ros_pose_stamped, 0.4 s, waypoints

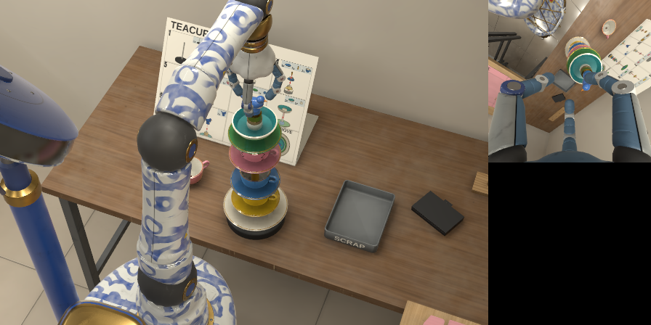R 436 -39 484, -1 0 -100, 99 15 -1, 54, tips 0 -35 147, 31 17 147, -31 17 147. Camera -632 -431 1686, 59 23 -78, 34 -94 -2
pose: {position: {x: 0.4357, y: -0.0386, z: 0.4840}, orientation: {x: -0.651, y: -0.759, z: 0.003, w: 0.004}}
gripper: {position: 0.0545}
thumb: {thumb_x: 0.0000, thumb_y: -0.0354, thumb_z: 0.1465}
index: {index_x: 0.0306, index_y: 0.0174, index_z: 0.1467}
middle: {middle_x: -0.0306, middle_y: 0.0174, middle_z: 0.1467}

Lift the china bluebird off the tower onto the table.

pose: {position: {x: 0.4842, y: -0.0233, z: 0.4621}, orientation: {x: -0.788, y: -0.615, z: 0.001, w: 0.000}}
gripper: {position: 0.0560}
thumb: {thumb_x: 0.0000, thumb_y: -0.0363, thumb_z: 0.1472}
index: {index_x: 0.0313, index_y: 0.0177, index_z: 0.1469}
middle: {middle_x: -0.0313, middle_y: 0.0177, middle_z: 0.1469}
